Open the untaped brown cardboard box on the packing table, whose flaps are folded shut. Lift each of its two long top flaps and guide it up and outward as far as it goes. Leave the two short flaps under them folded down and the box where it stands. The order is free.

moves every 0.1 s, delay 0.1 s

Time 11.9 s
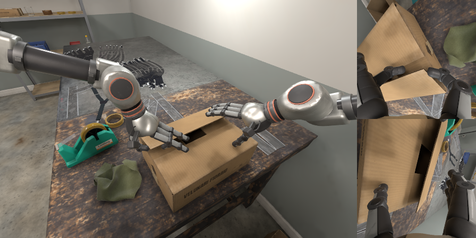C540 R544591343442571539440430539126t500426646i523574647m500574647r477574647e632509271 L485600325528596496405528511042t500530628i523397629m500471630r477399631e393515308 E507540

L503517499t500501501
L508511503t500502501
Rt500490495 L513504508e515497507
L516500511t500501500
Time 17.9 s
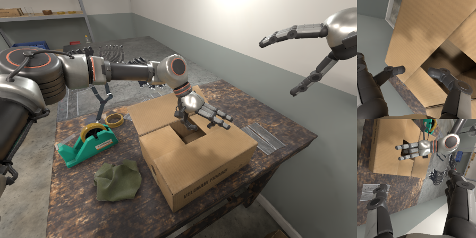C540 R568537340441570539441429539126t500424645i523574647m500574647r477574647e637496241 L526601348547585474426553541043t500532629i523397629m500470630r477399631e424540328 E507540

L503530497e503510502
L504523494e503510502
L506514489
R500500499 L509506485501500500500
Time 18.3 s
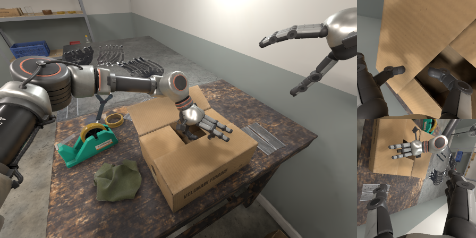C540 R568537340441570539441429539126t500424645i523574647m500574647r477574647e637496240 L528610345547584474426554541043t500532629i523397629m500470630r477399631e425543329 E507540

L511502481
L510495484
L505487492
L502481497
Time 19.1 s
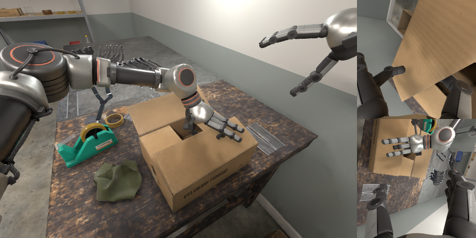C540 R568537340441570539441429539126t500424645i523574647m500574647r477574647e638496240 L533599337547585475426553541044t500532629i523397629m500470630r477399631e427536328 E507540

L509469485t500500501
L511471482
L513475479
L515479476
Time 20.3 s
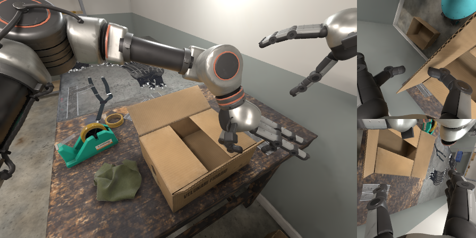C540 R568537340441570539441429539126t500424645i523574647m500574647r477574647e637496240 L552581304547585475426553541043t500531629i523397629m500470630r477399631e443517322 E507540

L514517477
L511517481
L508515486
L505511491
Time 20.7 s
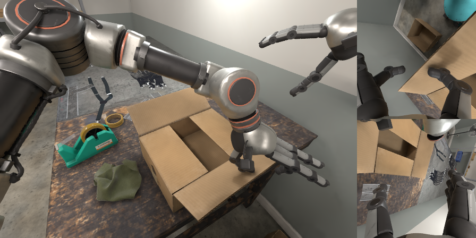C540 R568537340441570539441429539126t500424645i523574647m500574647r477574647e637496240 L557588296547585474426553541043t500531629i523397629m500470630r477399631e450517322 E507540

L503507495
L502504498
L501502499
hold
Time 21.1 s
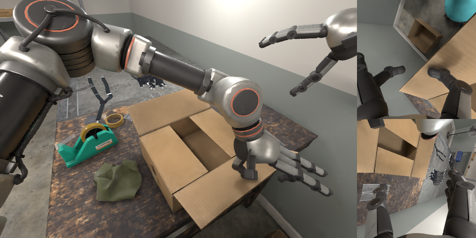C540 R568537340441570539441429539126t500424645i523574647m500574647r477574647e638496240 L558590294547585474426553541043t500531628i523397629m500470630r477399631e452518322 E507540

Lt500501501
hold
L499498502
L498493504
L496485507
L493478511
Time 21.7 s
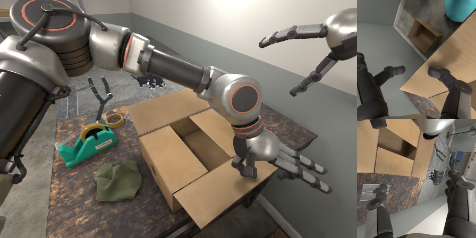C540 R568537340441570539441429539126t500424645i523574647m500574647r477574647e637496240 L558588296547585474426553541044t500532629i523397629m500470630r477399631e451518322 E507540

L489470511t500504503m500495504
L483462506t500507508m500489511
L476459499t500514515m500486515
L471460492t500518512m500484511
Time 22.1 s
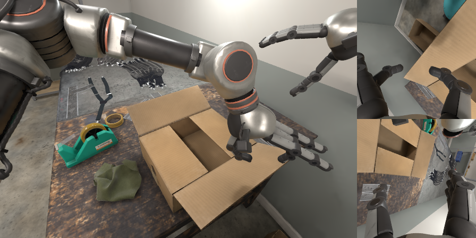C540 R568537340441570539441429539126t500424645i523574647m500574647r477574647e637496240 L552574299547585475426553541057t500537635i523397629m500462638r477399631e443513320 E507540

L469466488t500520507m500483505
L469475486t500519503m500483502
L476485489t500519500m500482500
L488494495t500516500m500482500
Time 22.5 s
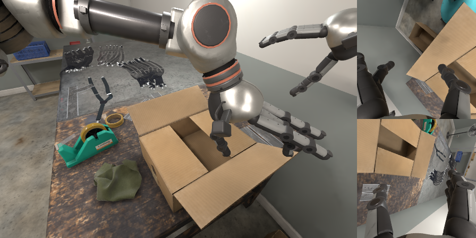C540 R568537340441570539441429539126t500424645i523574647m500574647r477574647e638496240 L539560294547584475426554541102t500561646i523397629m500441647r477399630e430505316 E507540

Lt500510500
Lt500505500
Lt500504499
hold
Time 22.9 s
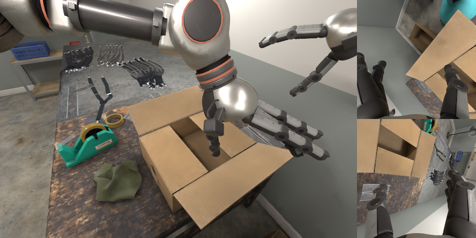C540 R568537340441570539441429539126t500424645i523574647m500574647r477574647e637496240 L537560293547585474426553541126t500573645i523397629m500425647r477399630e426505315 E507540

hold
hold
hold
hold
hold
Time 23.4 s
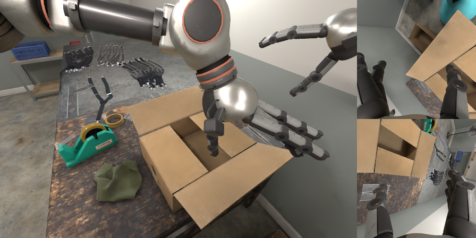C540 R568537340441570539441429539126t500424645i523574647m500574647r477574647e637496240 L537560293547585474426553541126t500576645i523397629m500426647r477399630e427505315 E507540

hold
hold
hold
hold
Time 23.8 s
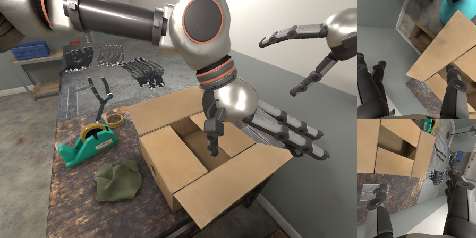C540 R568537340441570539441429539126t500424645i523574647m500574647r477574647e638496240 L537560293547585474426553541126t500576645i523397629m500426647r477399630e427505315 E507540

hold
hold
hold
hold
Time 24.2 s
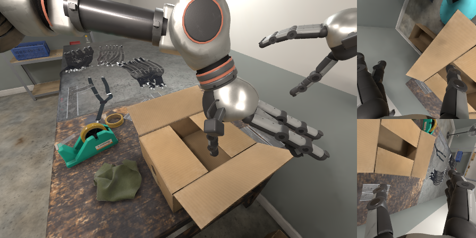C540 R568537340441570539441429539126t500424645i523574647m500574647r477574647e637496240 L537560293547585474426553541126t500576645i523397629m500426647r477399630e427505315 E507540

done
